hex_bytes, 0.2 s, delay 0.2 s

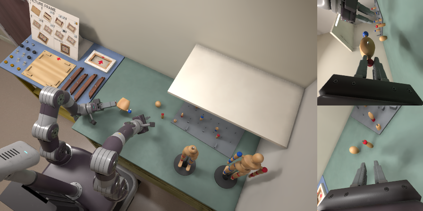R -53 1199 490, 40 76 52, 32 42 -85, 24. L -256 1176 587, 98 -5 18, -2 91 40, 20. Base. Camera 1284, 0 90 44, 100 0 0

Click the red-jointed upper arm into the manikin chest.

88F7D18097838C5657983800800800800800800FF8800800800
